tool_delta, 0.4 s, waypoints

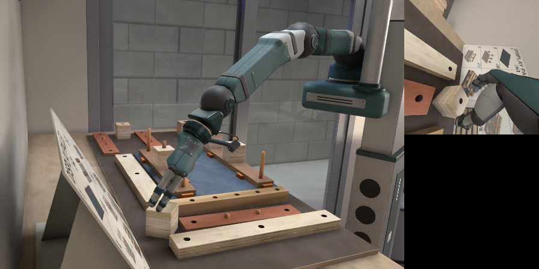R -64 317 736, -45 89 10, -23 0 -97, 69, tips 15 5 125, 24 89 125, 7 89 125. Base. Camera 414, 1 24 97, 100 -5 0

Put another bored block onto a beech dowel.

R517500533499499499501t500499500i500500500m500501500 B500500500
